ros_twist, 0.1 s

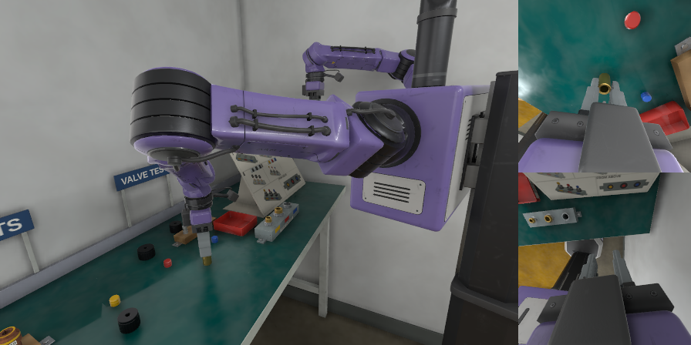R 460 -180 348, 0 0 -100, 39 -92 0, 31. L 426 360 46, 0 0 -100, 87 -50 0, 23. Base. Camera -122 651 419, 71 -65 -27, -68 -73 -5

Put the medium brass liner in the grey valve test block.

right_twist: {linear: {x: 0.000, y: 0.000, z: 0.000}, angular: {x: 0.00, y: 0.00, z: 0.00}}
right_gripper: {position: 0.031}
left_twist: {linear: {x: -0.001, y: -0.007, z: 0.038}, angular: {x: 0.00, y: 0.00, z: 0.00}}
left_gripper: {position: 0.012}
cmd_vel: {linear: {x: 0.000, y: 0.000}, angular: {z: 0.00}}
